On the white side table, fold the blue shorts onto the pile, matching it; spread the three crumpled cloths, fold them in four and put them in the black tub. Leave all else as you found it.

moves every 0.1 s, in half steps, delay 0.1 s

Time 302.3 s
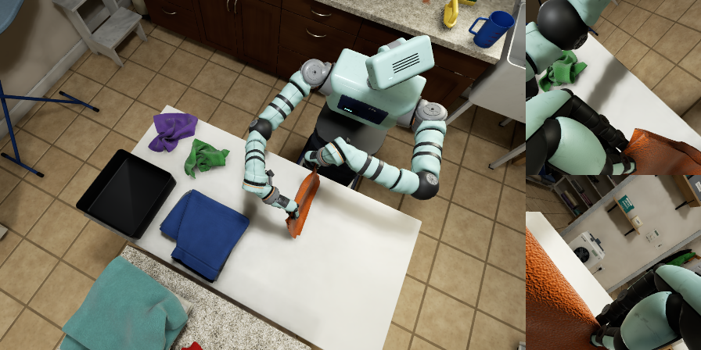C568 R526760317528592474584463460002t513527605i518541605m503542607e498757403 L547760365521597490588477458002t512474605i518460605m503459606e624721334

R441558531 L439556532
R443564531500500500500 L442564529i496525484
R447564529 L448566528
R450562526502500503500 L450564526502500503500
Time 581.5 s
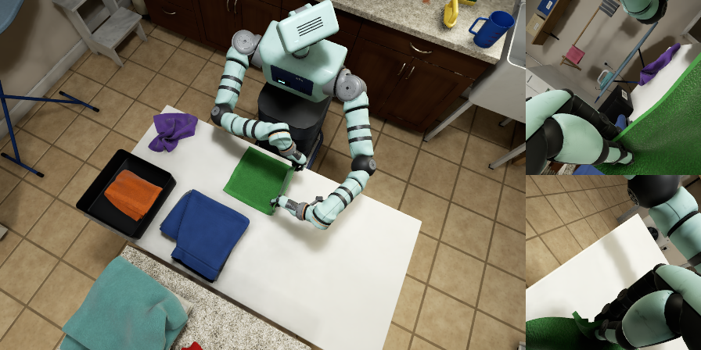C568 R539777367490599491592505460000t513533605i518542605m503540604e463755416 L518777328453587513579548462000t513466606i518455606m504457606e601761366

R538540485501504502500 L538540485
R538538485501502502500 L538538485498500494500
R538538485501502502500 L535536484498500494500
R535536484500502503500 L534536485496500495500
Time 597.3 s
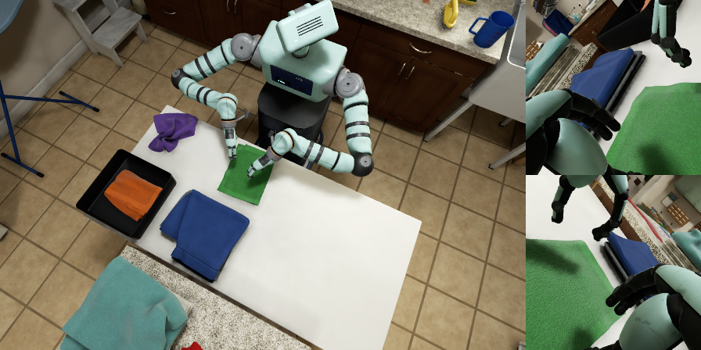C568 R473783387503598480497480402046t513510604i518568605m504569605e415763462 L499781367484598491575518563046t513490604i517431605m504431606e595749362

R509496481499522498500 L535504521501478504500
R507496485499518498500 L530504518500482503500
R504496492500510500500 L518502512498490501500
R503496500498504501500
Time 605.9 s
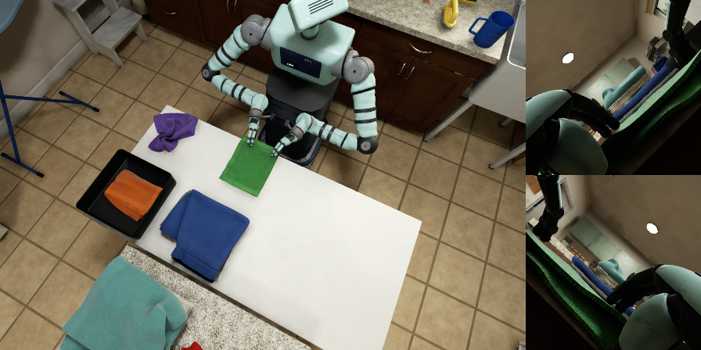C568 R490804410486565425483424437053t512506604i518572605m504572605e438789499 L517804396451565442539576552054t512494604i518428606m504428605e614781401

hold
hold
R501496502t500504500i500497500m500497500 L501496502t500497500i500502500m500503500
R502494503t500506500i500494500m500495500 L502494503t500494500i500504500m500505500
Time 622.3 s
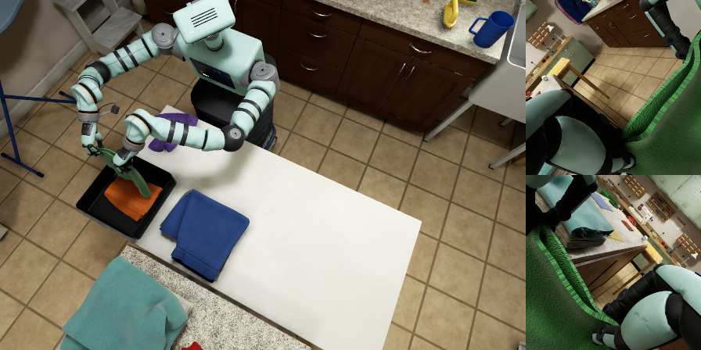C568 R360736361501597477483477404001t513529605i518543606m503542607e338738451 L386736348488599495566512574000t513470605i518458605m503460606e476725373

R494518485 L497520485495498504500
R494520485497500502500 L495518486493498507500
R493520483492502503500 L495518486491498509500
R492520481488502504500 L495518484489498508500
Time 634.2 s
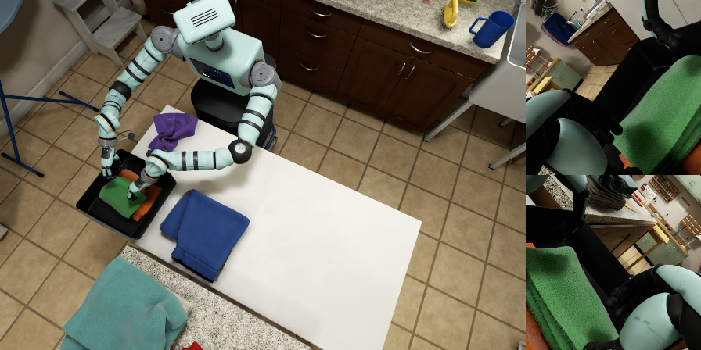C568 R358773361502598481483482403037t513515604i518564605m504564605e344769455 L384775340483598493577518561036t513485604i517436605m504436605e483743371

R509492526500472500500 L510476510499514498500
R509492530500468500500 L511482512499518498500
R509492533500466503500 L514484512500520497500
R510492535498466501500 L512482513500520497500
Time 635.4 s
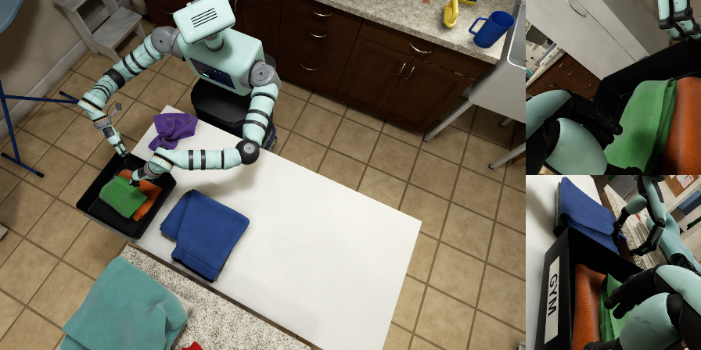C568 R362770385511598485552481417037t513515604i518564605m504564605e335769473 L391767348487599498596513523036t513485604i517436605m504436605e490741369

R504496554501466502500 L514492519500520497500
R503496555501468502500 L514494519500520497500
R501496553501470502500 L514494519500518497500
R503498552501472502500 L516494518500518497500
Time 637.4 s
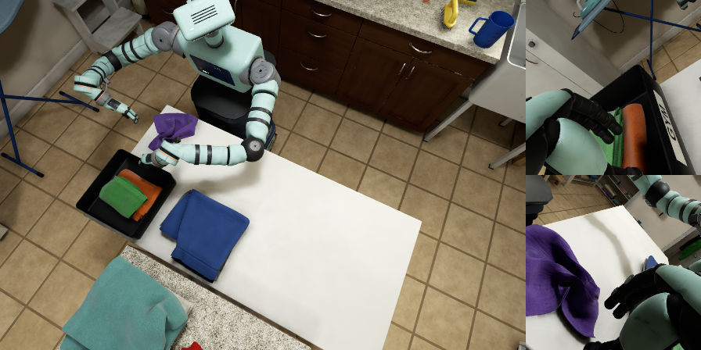C568 R362770426516598493589483457037t513515604i518564605m504564605e329766504 L396766370491600502599509490036t513485604i517436605m504436605e493741383

B460475500
B469480500
B482488500
hold
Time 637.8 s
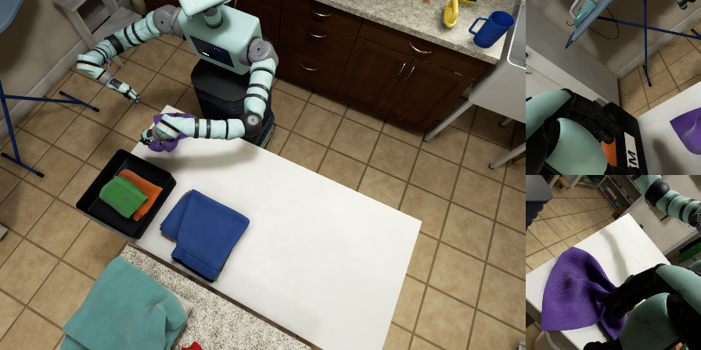C568 R360770446516598492589482458037t513515604i518564605m504564605e327766519 L394765390491600500599509490036t513485604i517436605m504436605e490742399

hold
hold
L502494506
hold
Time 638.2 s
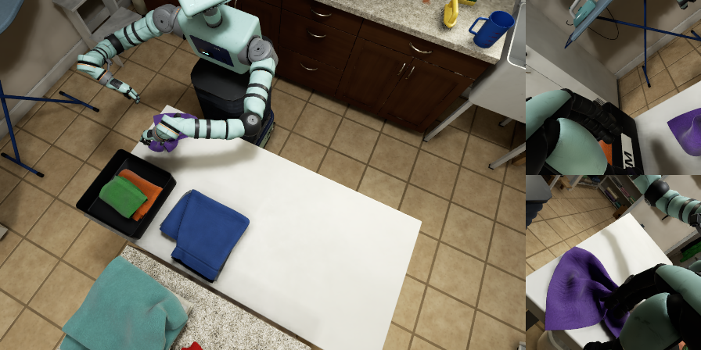C568 R360771444516598492589482458037t513515604i518564605m504564605e327766519 L394766388491600502599509490036t513485604i517436605m504436605e490742399

hold
hold
hold
hold
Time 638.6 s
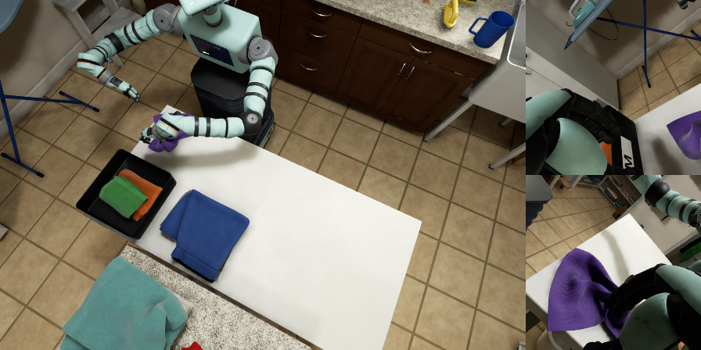C568 R360770445516598492589482458037t513515604i518564605m504564605e327766519 L394765390491600501599509490036t513485604i517436605m504436605e490742399

hold
R504502502496498495500t500495500i500505500m500505500 L493504510500504500500t500501500i500499500m500499500
R507508500495496489500t500493500i500506500m500507500 L480512517499508498500
R510512497495496486500t500494500m500506500 L474518522499510498500
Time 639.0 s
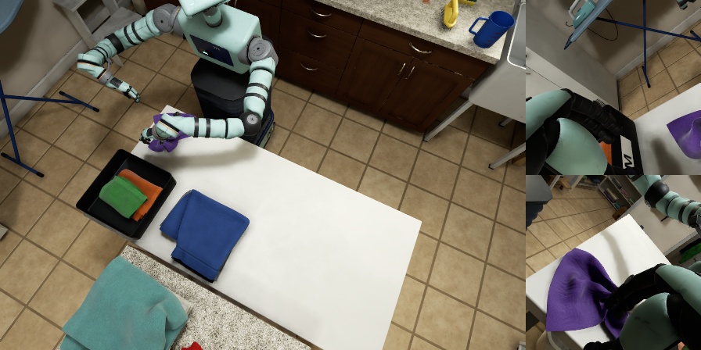C568 R360771445519598491589479459041t513513605i518566605m503566605e328769519 L392767391491600501599509488037t513486604i518436605m504436605e488743400

R510516497495494484500 L471522521499510498500
R512522496494494482500 L472526523498512497500
R515526497492494481500 L472528523499512496500
R518530497490494480500 L473532524500514497500
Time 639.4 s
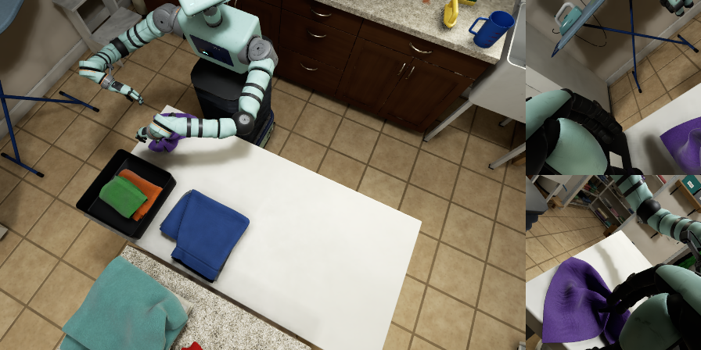C568 R363776444532594488587466464049t513508604i518570605m503571605e332776520 L386773395494600501598506479038t513486604i518436605m504435605e480745402

R516534495492492479500 L476534522499514498500
R516538495492492479500 L481536518498514497500
R519542496492492479500 L485540516498514497500
R519544496492492479500 L491540514499514498500
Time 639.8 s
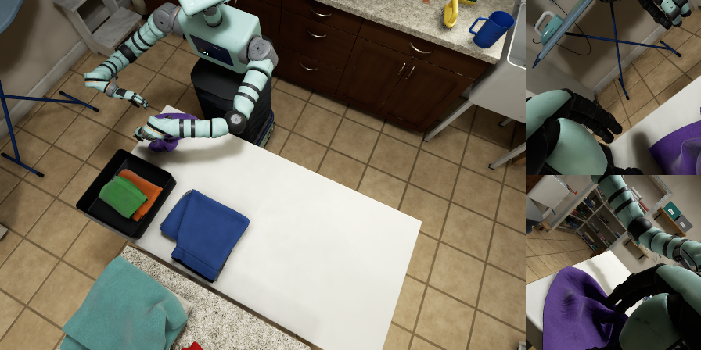C568 R367784443548587484582450471049t513508604i518570605m503571605e339786520 L380781399497600501595503469038t512486604i518436605m504435605e473749405

R519546496492494479500e540542491 L497540510499512498500
R521546495492494481500 L500540507499510498500
R521546495493494483500 L500542507500506500500
R519546496495494484500 L504540505500504500500
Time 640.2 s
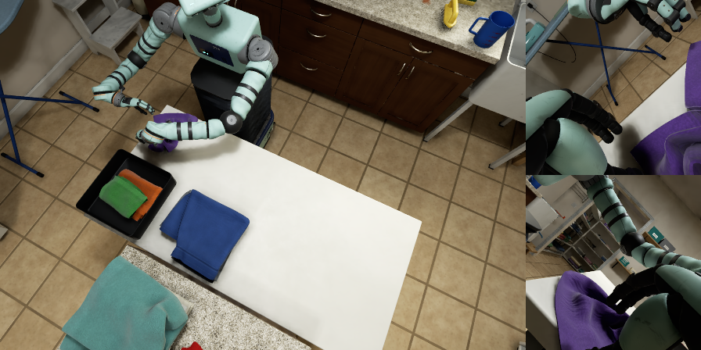C568 R371796441563576482573435480049t513508604i518570605m503571605e347794519 L379792401498600501592502461038t512486604i518436605m504435605e471754408

R518546497498494487500 L502536503
R513542498497496492500 L502532503
R509534499 L504526502
R506518501 L504514502
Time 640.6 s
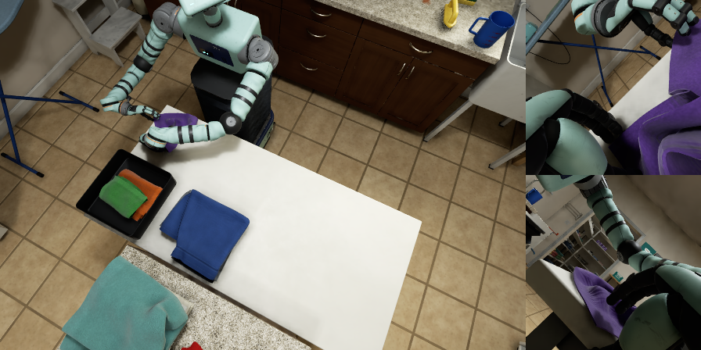C568 R374805440569570483568429483049t513508604i518570605m503571605e351797517 L379799402499600501592502460038t512486604i518436605m504435605e470759409

R503504500
hold
Ri500500501 L503498500
Lt501503500i500497500m500497500
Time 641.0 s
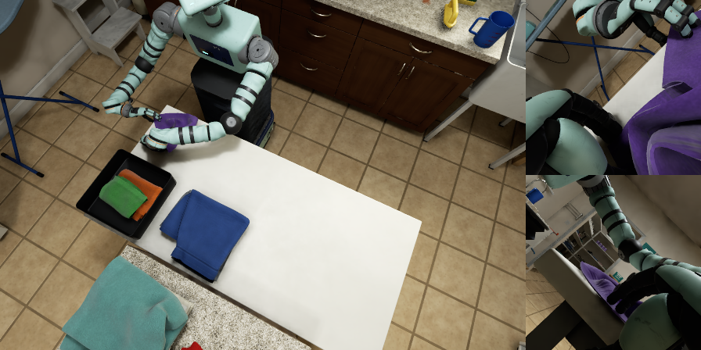C568 R374806440569571482569429483051t513508604i518572605m503571605e352797517 L379800402499600501592501460038t512486604i518435605m504435605e470759409

R500498503i500499501 Lt501508500i500493500m500493500
R498498504 L501498502t501510500
R495498504m500499501 L500498503t500509500
R495498504i499497500m500498501 L500496503t500507500
R494498505 L500496503
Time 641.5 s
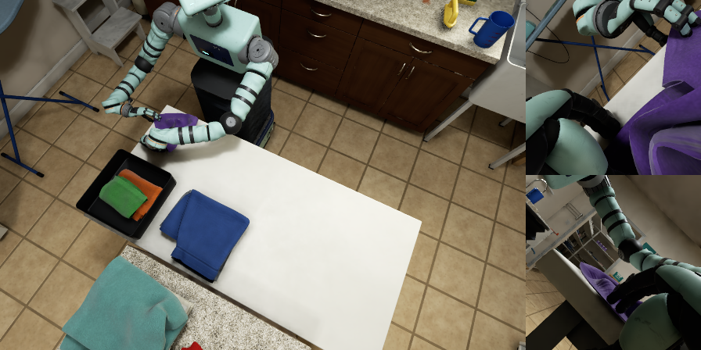C568 R373806441569571482569429483052t513508604i518572606m503572606e351797518 L379800402499600501592501460053t513494604i518429605m504429605e470759409

R492498506m500497500 L500496503
R492498506i500496499 L500496503t500499500
R494498505m500496499 L500498503t500498500
R495498506 L500498503t500496500
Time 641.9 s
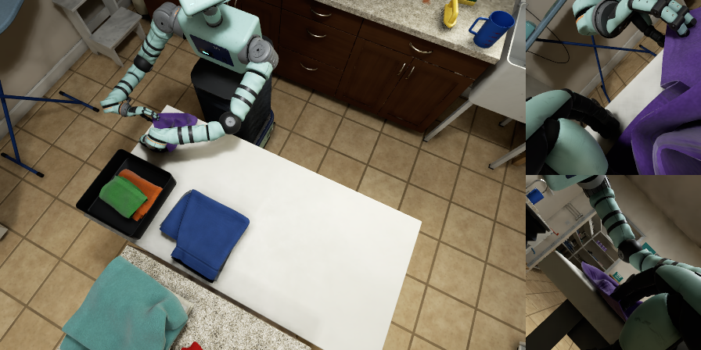C568 R371806442569571482569429483051t513508604i517571605m503572606e350796518 L378800402499600501592502460055t513497604i518429605m504429605e469759410

R496500505i500497500 L500496503
Lt500496500
hold
R501498502 Lt500499500
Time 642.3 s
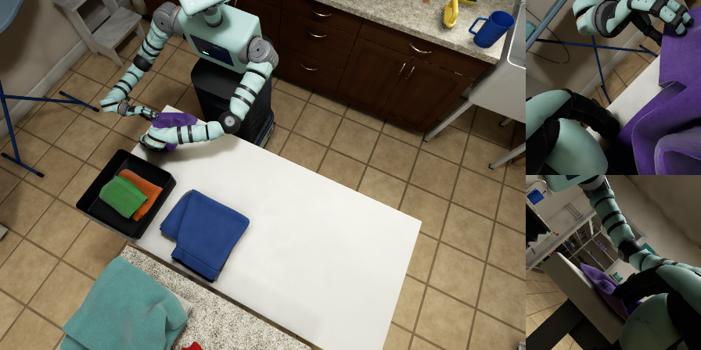C568 R370806442569571482568429483051t513508604i517571605m503572605e350796518 L377800402499600501592502460051t513493604i518429605m504429605e469759410

Ri501496500m500496499
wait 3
Rm500497500
Rt500503500i500494500m500496500 Lt500496500i500504500m500503500
R504496499t500505500m500495500 L503498500t500494500i500505500m500505500
R506492498 L504498499i500505500
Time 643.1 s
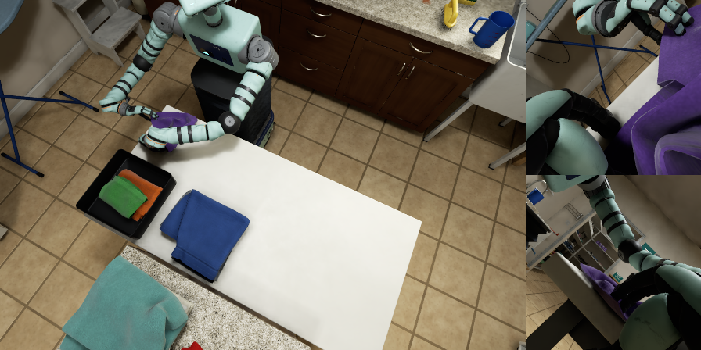C568 R370806442569571482568429483048t513509604i518570605m503570605e349796518 L377800402499600501592502460049t513492604i518430605m504430605e469759410

R507490500t500505500i499500500m500495500 Lt500495500i500505500m500505500
R507490500t500504500m500495500 L507496500t500495500i500505500m500505500
R509488499t500504500i500503500m500496500 L507496500i500505500m500505500
R509486499t500504500m500496500 L507498500t500496500i500505500m500505500
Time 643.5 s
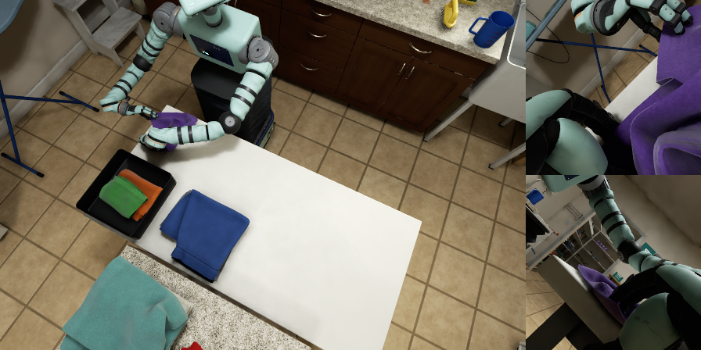C568 R371805442568571483569429483039t513514605i517569605m503564605e349796518 L378800402499600501592501460037t513486604i518436605m504436605e470759409

R509484499t500504500m500496500 L507498500t500497500i500505500m500505500
R509486499t500504500m500496500 L507496500t500496500i500505500m500505500
R509486499t500504500m500496500 Li500505500m500505500
R509488499t500504500m500496500 L506498501t500497500i500505500m500505500
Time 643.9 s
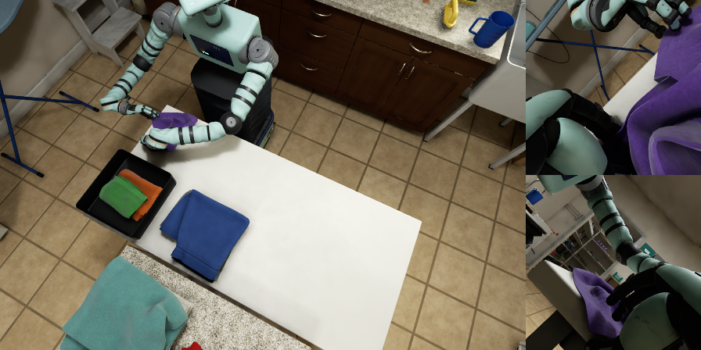C568 R373802442568571483569429483033t513519605i518570605m503559605e349796518 L379800402499600501592502460028t513482604i517442605m504442605e470759409

R509488499t500504500m500496500 L507498500t500496500i500505500m500505500
R507490500t500504500m500496500 Li500505500m500505500
Rt500504500m500496500 Lt500496500i500505500m500505500
R503496500t500504500m500496500 Lt500496500i500505500m500505500
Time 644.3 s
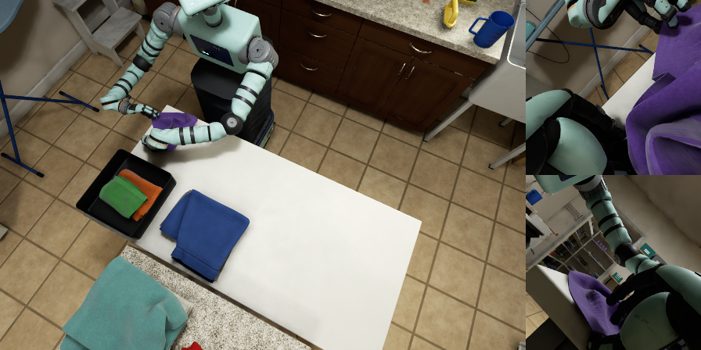C568 R374801441568571483569429483027t513523605i518570605m504555605e349796518 L380800401499600501592502460019t513479604i517448605m504447605e471759409

Rt500504500m500496500 Lt500496500i500505500m500505500
Rt499504500m500496500 Lt500495500i500506500m500505500
Rt499504500m500496500 Lt500495500i500506500m500505500
Rt500504500m500496500 Lt500495500i500506500m500505500
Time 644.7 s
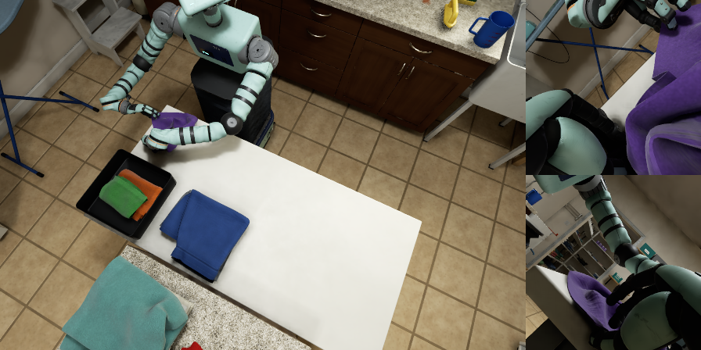C568 R374801441568571483569429483020t513527605i518570605m504550605e349796518 L380800401499600501592502460009t513475604i518453606m504453606e471759409

Rt500504500m500495500 Lt500495500i500507499m500506500
Rt500504500m500495500 Lt500494500i500507498m500506500
Rt500504500m500495500 Lm500506499
Rt500504500m500495500 Lt500493499
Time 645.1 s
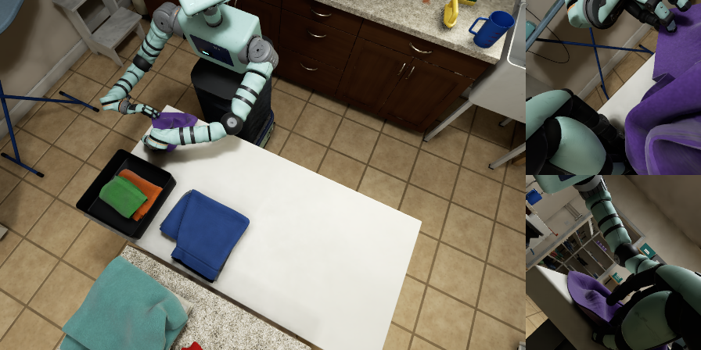C568 R374801441568571483569429483013t513532605i518570605m504545605e349796518 L380800401499600501592502460000t513472605i518459605m504459606e471759409

Rt500505500m500495500 Lt500496499i500501500m500501499
Rt500505500m500495500 Lt502481493i498511495m500506497
Rt500506499 Lt504468484i497520489m501511493
Rt500507498i500499500m500497498 Lt506460476i495525484m502514491
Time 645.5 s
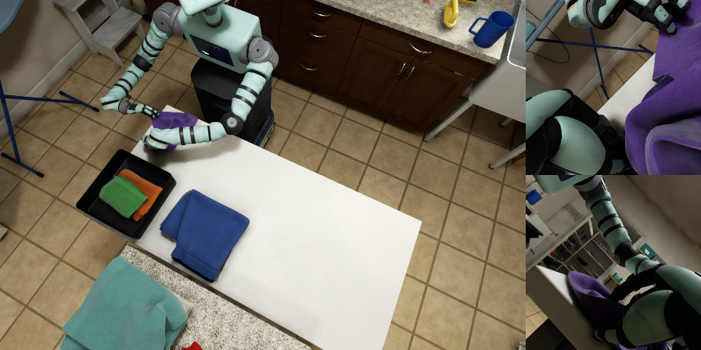C568 R374801441568571483569429483010t513534606i518570605m503542607e349796518 L380800401499600501592502460000t513470605i519461604m503461605e471759409

Rt501519492i499489499m501492495 Li494522486
Rt502526488i499483498m501489494 Lt506463477i496523485
Rt501519492i500489499m501491495 Lt506463477
R504496499t499512496i500498500m500492496 Li496524484
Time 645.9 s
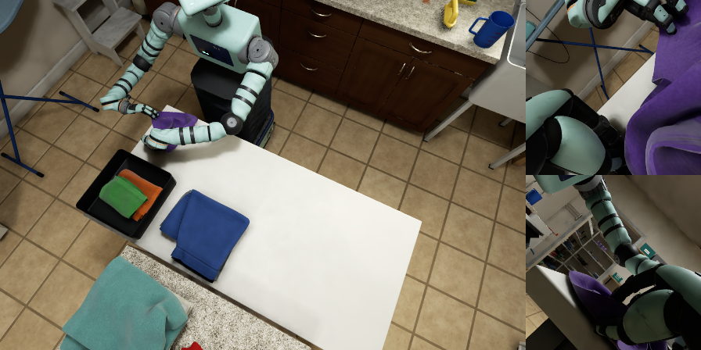C568 R374801441568571482569429483000t516543603i517558604m505542606e349796518 L379800401499600501592502460000t512467604i518462604m503463604e471759409

Rt497508497i500501500m499492496 Li496524484
Rt498509497i500499500m500492497
Rt498510496
Rt498511495i500496499m501492496
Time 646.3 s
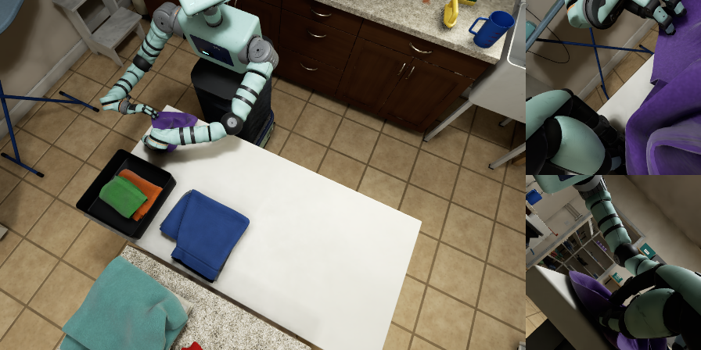C568 R374801441568571482569429483000t516545603i517559604m503540606e349796518 L380800401499600501592502460000t512466604i518462604m503463604e471759409

Rt499513494i500494499
Rt500514494i500493499m502492496
Rt500515493m503492496
Rt500516492i500492498m503491495
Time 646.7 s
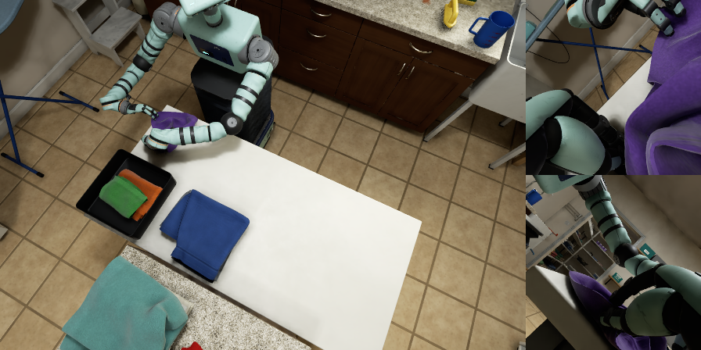C568 R374801441568571482569429483000t515546603i517559605m502540606e349796518 L380800401499600501592502460000t512466604i518462604m503463604e471759409

Rt500517491i500491498
Rt498518490
Rt499518490i500490497m502491495
Rt500519490i500489497
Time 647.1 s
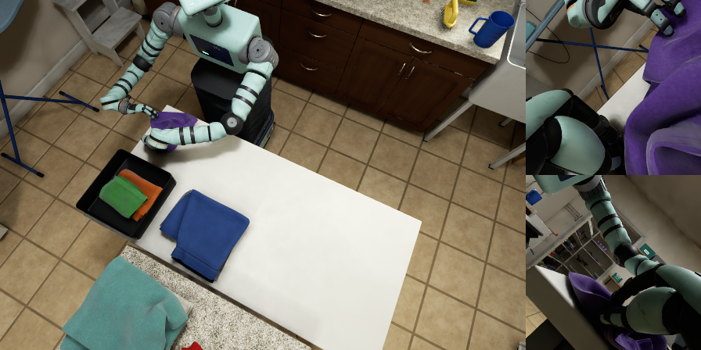C568 R374800441568571482569429483000t517547602i517559605m502539605e349796518 L380800401499600501592502460000t512466604i518462604m503463604e471759409

Rt500519489i500488497m502491495
Rt500520488m502490494
Rt500521487i500487496
Rt500522487i500486496
Rt500523486m501489493
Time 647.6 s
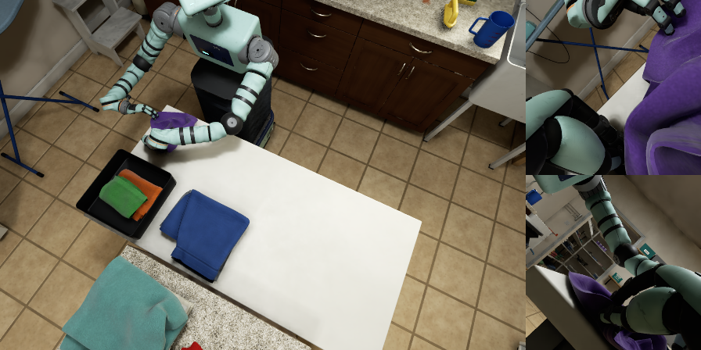C568 R374800441568571482569429483000t517547602i517559605m503538605e349796518 L380800401499600501592502460000t512466604i518462604m503463604e471759409

R503498500t500524485i500485495 L503496500
R504494499t501525484i500484495 L503492500
R507486500501500502500m501489493 L501486502500500503500
R507480500t501526483i500483494m501489493 L501480502501500504500
R509478499500502503500t500520488i500487496m501492495 L503476500
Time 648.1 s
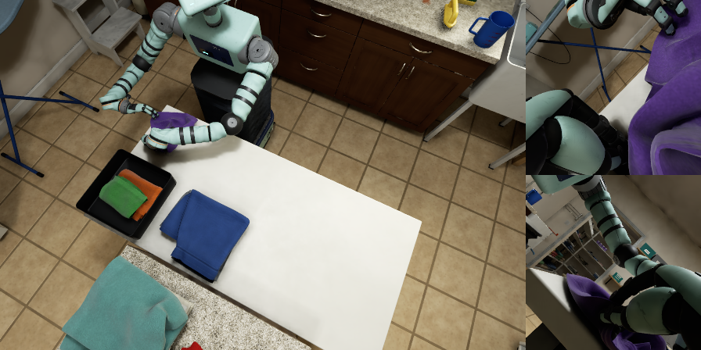C568 R375798441568571483569430483000t517548602i517560605m504532602e349795518 L379798401497600501592503460000t512466604i518462604m503463604e472758408

R510476497t498512494i500492498m500499500e504502492 L503474500502500503500
R510474497500502503500t498511494m500501501 L501474502502500503500
R510474497500500503500t498510495 L501474502502500503500
R512474499500500503500 L503474500501500504500
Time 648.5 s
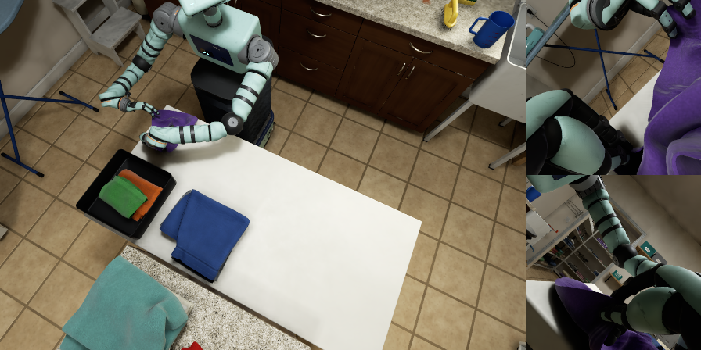C568 R377793440566573482571431483000t518549601i518560605m504532602e349795517 L379793401495600503591506460000t512466604i518462604m503463604e472757408

R512474499500502503500 L503476500501500504500
R509476499500502503500 L503478500
R507480500 L503480500501500502500
R506482498498500501500 L503482500
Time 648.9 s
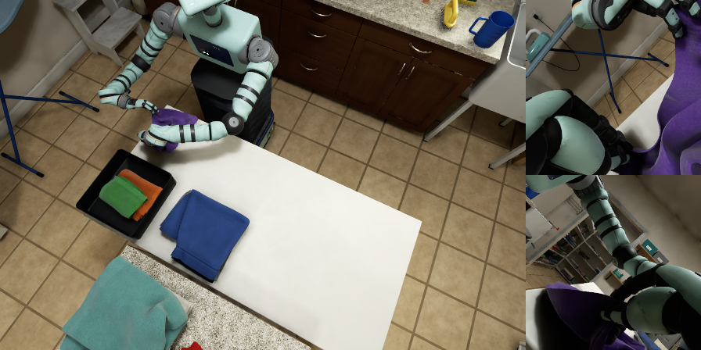C568 R378789439565574481572433482000t518549602i518560605m504533602e348794516 L379789401493600503591508460000t512466604i518462604m503463604e473755407

L501488502501500502500
hold
R504498502
hold
hold
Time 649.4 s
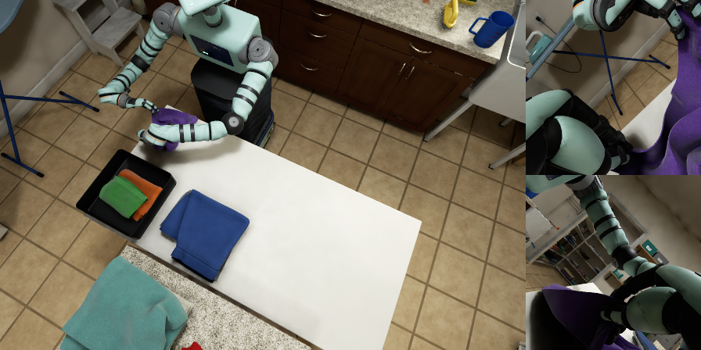C568 R378788439564574480572433482000t518549602i518560605m504533602e348794516 L379788401492600504591509460000t512466604i518462604m503463604e472755407

hold
R507484500500502503500 L504484499501500504500
R512472499499502506500 L505470496502500506500
R516464498499504506500 L506464495502500506500
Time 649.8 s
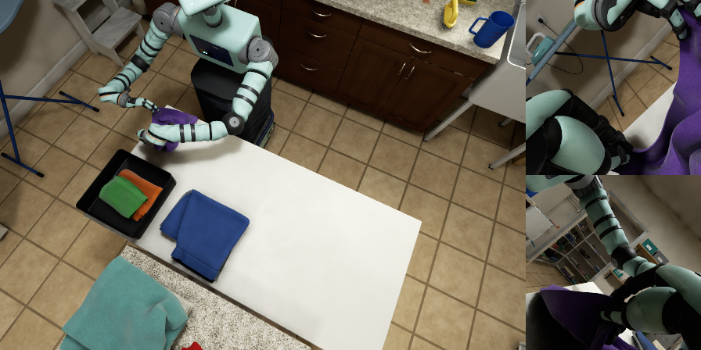C568 R379786439563575480573434482000t518549602i518560605m504533602e347794516 L379785401490599504591511460000t512466604i518462604m503463604e473754406

R518462497499504506500 L505462496503502508500
R518458497499504506500 L505458496503502508500
R519456499500504507500 L505456494503500508500
R520454498499504508500e493488480 L507452493506500508500
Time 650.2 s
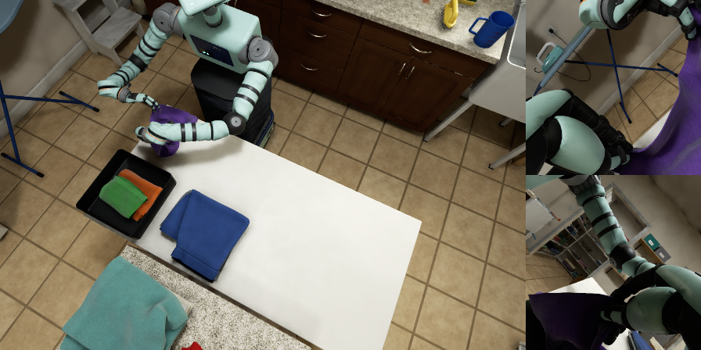C568 R383777438558578478576438479000t518549602i518560605m504533602e345791514 L379777399485599507590517459000t511466604i518463604m503463604e475752405

R522452496499504508500 L508450494504500509500m502512492
R522450496499506506500 L508448494504500509500
R523448498497506507500 L507448493504502509500
R523446498499506508500 L507446493504502509500
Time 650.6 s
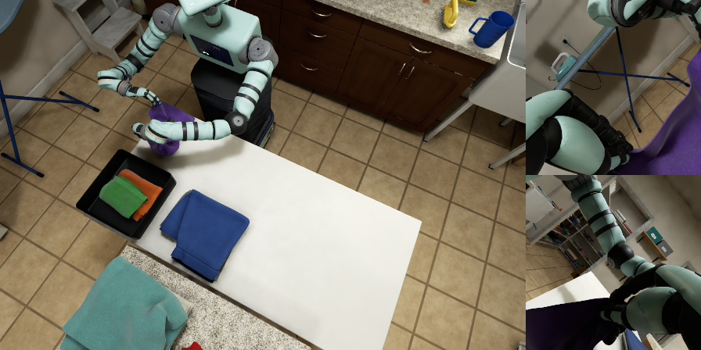C568 R387767437553581474578442477000t518549602i518560605m504533602e342787509 L380766398478597510588524459000t511465604i518463604m503463604e476748404

R523446498500506507500 L509444491503500510500
R523444498499506508500 L507442490504500512500
R525442497499506508500e487468465 L509442489504500512500e504478495
R526442496500506507500e490466463 L509442489504500512500
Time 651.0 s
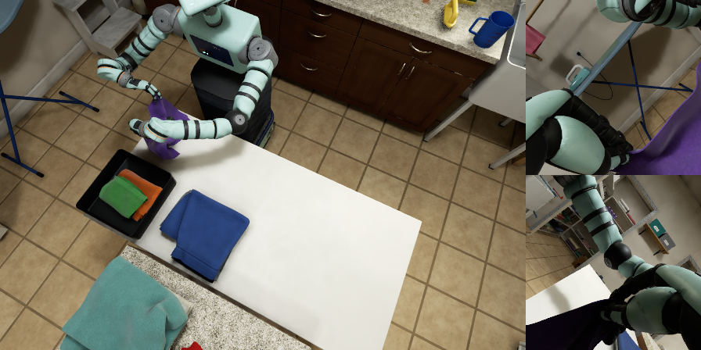C568 R391756436546584472581447473000t518549602i518560605m504533602e338780503 L381754395471595513586532460000t511465604i518463604m503463605e477744403

R528442497500506507500 L509442489504500512500
R526442498499506508500 L509442489504500512500
R523442498497506507500 L510442490505500514500
R523442498497506507500 L509442491504500512500
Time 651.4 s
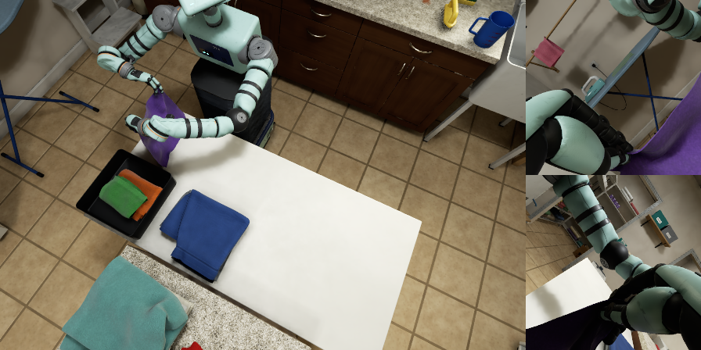C568 R396743435539587470582452470000t518549602i518560605m504533602e335769496 L382742392462591516582541461000t511465603i518463604m503461605e478740402

R523442498499506508500 L509442491504500512500
R520442500500506507500e495446466 L508442494504500512500
R517442500500506507500 L508444497503500510500
R516444498499506508500 L508446497503498510500
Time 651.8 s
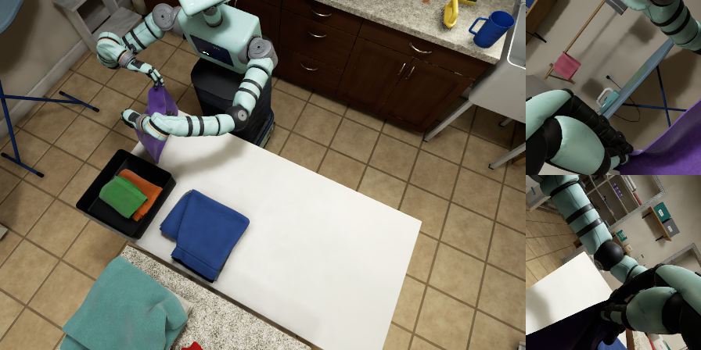C568 R400731434532589468584457466000t518549602i518560605m504533602e333756489 L383730390454587518578549462000t511465603i518464603m503461606e478736402

R517446500499506508500 L508446497503498510500
R516448501500506507500 L508448497503498510500i496522485
R513450501500504507500 L506450498503498508500
R513450501500504507500 L506452498503498508500
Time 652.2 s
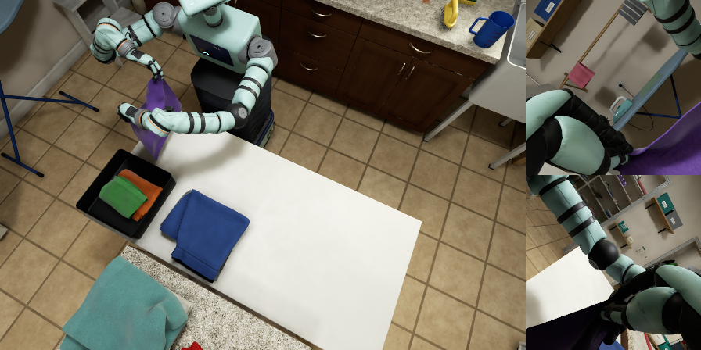C568 R403721434525591467585463463000t518549602i518560605m504533602e333742485 L384718389448583519575555464000t510465603i518464603m503461606e477731402

R510452500500504507500 L506454498501500509500
R510456500499504506500 L504456499501500509500t508465478
R508460501499504506500e511464485 L506462501502498506500
R508464501499504506500 L506464501502498506500
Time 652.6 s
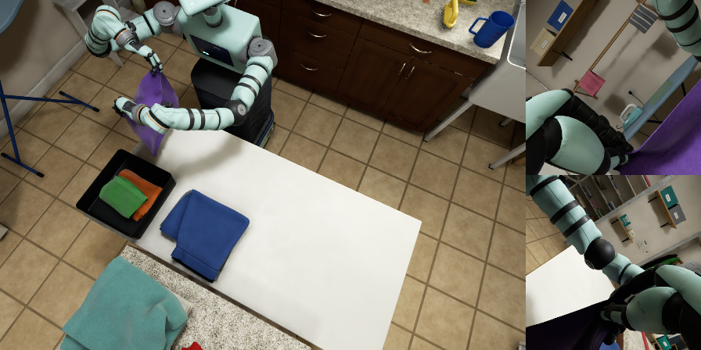C568 R405710434519592467586468459000t518549602i518560605m504533602e334731482 L385709389443580520572560465000t510465603i518464603m503461606e477727402

R508466501501504504500 L504468502502500506500
R504478502 L502482503
L502492503
R501498502
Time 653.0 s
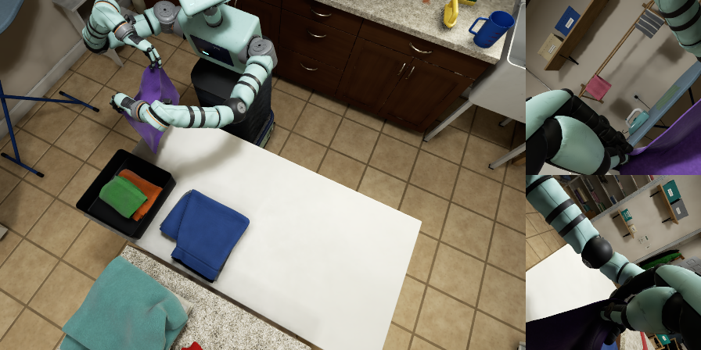C568 R405707434517593467585469458000t518549602i518560605m504533602e335726481 L385705389442579521571562466000t510465603i518464603m503461606e476726403

hold
hold
hold
hold
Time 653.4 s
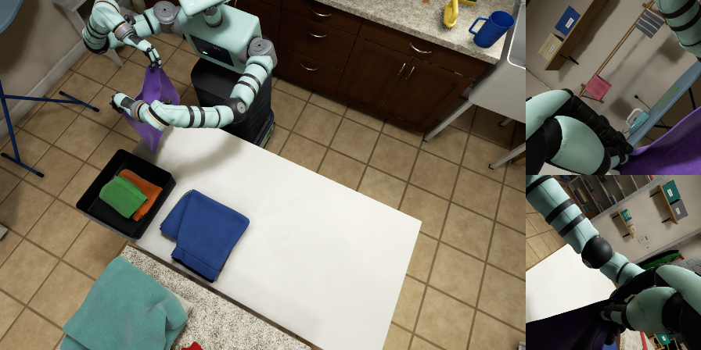C568 R405707434517593467585469458000t518549602i518560605m504533602e335726481 L385705389442579521571562466000t510465603i518464603m503461606e476726403

hold
hold
hold
hold
